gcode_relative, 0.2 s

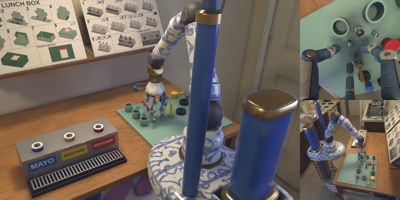R 458 -64 81, 1 0 -100, 59 -80 0, 48, tips 0 -32 147, 28 16 146, -28 16 146. Base. Camera -550 630 790, 73 -49 -47, -54 -84 2

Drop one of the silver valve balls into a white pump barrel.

G91 G1 X0.5 Y-1.1 Z-5.3 A0.0 B0.0 C0.0 S30.4
M100 (thumb) 0.0 10.9 0.1
M100 (index) -9.4 -5.3 0.1
M100 (middle) 8.4 -5.1 0.0
